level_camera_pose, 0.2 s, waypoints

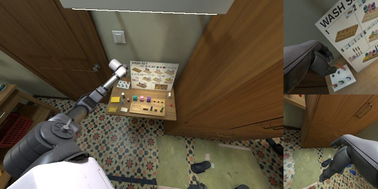R 309 773 -223, 0 100 0, 71 0 70, 96, tips 15 -12 123, 26 105 124, 5 106 125, -16 106 122, -40 102 103. L -150 672 611, 0 100 -1, -19 0 -98, 26, tips 15 -27 124, 22 -67 125, 5 -67 125, -11 -40 66, -27 -38 59. Base. Head 45 60. Camera 856, 0 86 50, 100 0 0
R577693194500600500571500570096t500500500i500500500m500500500r500500500l500500500 L462668403500600499481500402026t500500500i500500500m500500500r500500500l500500500 B500500500 E500500

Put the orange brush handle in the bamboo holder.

R578693194500600500571500570096 L463674406500600500481500402026t500500501i500501500
